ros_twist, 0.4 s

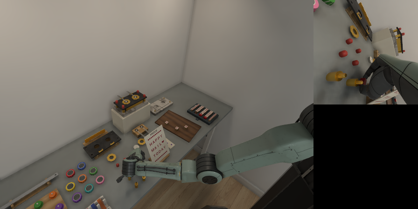R 648 -206 24, -45 -22 -87, 43 -90 0, 8, tips 20 36 149, 22 74 150, 8 53 87, -14 49 77. Base. Camera 572 367 931, 1 -79 -62, -100 -6 5

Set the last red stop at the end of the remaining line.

twist: {linear: {x: 0.024, y: 0.003, z: 0.150}, angular: {x: -0.04, y: 0.01, z: 0.05}}
gripper: {position: 0.000}
thumb: {thumb_x: 0.000, thumb_y: 0.004, thumb_z: -0.002}
index: {index_x: 0.000, index_y: -0.004, index_z: -0.001}
middle: {middle_x: 0.000, middle_y: 0.001, middle_z: -0.012}
ring: {ring_x: 0.000, ring_y: 0.003, ring_z: -0.010}
cmd_vel: {linear: {x: 0.000, y: 0.000}, angular: {z: 0.000}}
